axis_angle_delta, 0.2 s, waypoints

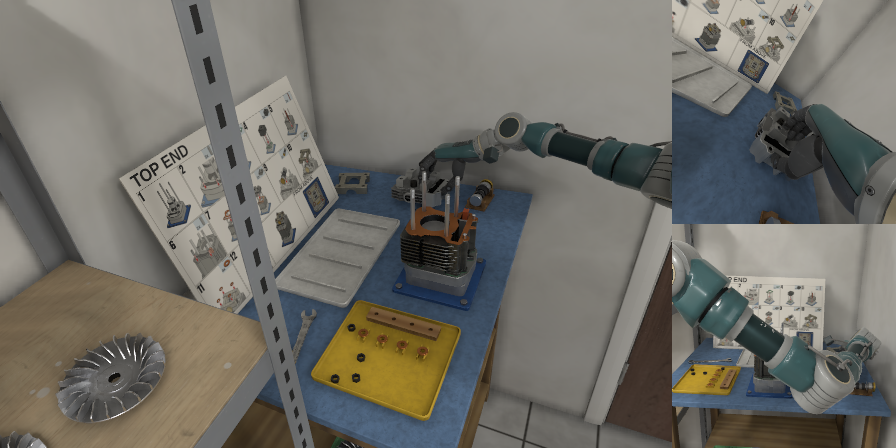R 517 -582 853, 35 7 -94, 94 -9 34, 36, tips 16 26 124, 20 79 126, 4 74 125, -12 79 121, -27 79 109. Base. Camera 253 384 1443, 41 -72 -57, -90 -43 -10

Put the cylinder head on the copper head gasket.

position: -0.4 0.6 3.7; rotation: -0.66 -0.71 0.25 1.1; gripper: 2.1; thumb: 0.2 3.5 -1.4; index: 0.0 -2.2 -0.4; middle: 0.0 -0.6 -0.2; ring: 0.0 -0.5 -0.1; little: 0.0 -0.2 0.0
base: 0.0 0.0 0.0
